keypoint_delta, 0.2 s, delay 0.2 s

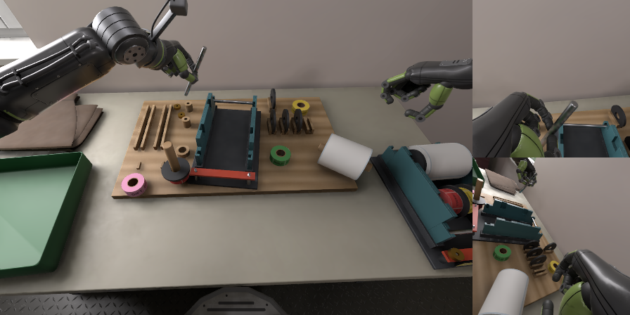R 351 326 390, -19 98 6, -69 -18 71, 17, tips 17 24 107, 17 69 107, 6 44 74, -10 40 66, -21 39 59. L -101 320 511, 51 85 16, 28 1 -96, 0, tips 18 -35 106, 21 -55 108, 6 -45 63, -10 -42 56, -22 -42 51. Base. Head 0 52. Camera 546, 0 78 62, 100 0 0

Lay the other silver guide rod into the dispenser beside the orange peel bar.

R500500500503500497497499503t500500501m500500500r500500500l500500500 L545463459444526462450529463t501494497i500507496m500500500r500500501l501501501 B500500500
